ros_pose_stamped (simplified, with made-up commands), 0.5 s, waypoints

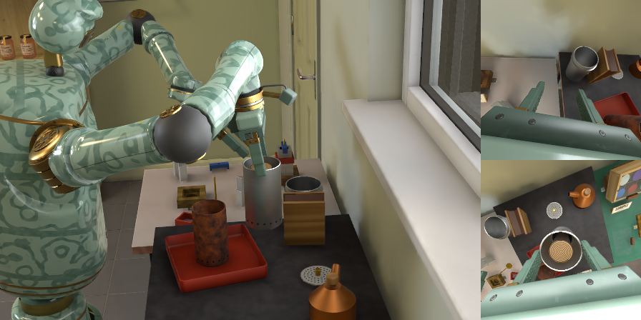R 473 -246 286, 15 -7 -99, -33 -94 1, 75. L 530 77 186, 62 -32 -71, -46 -89 0, 61. Base. Camera 90 -1549 885, 23 89 -40, 96 -27 -5
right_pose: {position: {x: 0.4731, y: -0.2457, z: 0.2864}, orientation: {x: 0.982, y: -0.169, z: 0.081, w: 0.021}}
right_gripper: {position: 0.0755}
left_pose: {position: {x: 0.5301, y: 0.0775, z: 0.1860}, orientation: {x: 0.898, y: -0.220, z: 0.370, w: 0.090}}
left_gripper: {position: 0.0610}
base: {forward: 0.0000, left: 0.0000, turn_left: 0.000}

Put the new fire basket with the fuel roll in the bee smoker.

right_pose: {position: {x: 0.6018, y: -0.0942, z: 0.3132}, orientation: {x: 0.982, y: -0.168, z: 0.084, w: 0.019}}
right_gripper: {position: 0.0656}
left_pose: {position: {x: 0.5297, y: 0.0769, z: 0.1865}, orientation: {x: 0.897, y: -0.224, z: 0.369, w: 0.091}}
base: {forward: -0.0001, left: 0.0000, turn_left: 0.000}
